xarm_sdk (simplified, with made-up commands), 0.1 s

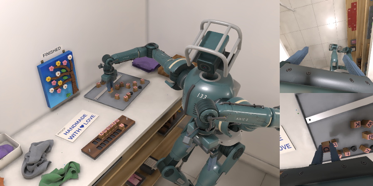R 338 -559 898, 1 0 -100, -86 -51 0, 21. L 369 348 1164, 0 0 -100, 0 -100 0, 110. Base. Camera 866 832 1927, -38 -71 -59, -88 48 -1
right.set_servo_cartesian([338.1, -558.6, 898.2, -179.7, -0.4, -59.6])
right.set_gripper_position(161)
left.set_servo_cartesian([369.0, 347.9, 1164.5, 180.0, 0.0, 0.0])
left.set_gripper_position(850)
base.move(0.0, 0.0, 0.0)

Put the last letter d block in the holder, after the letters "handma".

right.set_servo_cartesian([373.2, -507.5, 907.2, -179.9, 0.0, -46.1])
right.set_gripper_position(84)
left.set_servo_cartesian([369.2, 347.9, 1164.4, 179.9, 0.0, 0.0])
base.move(-0.1, 0.0, 0.0)
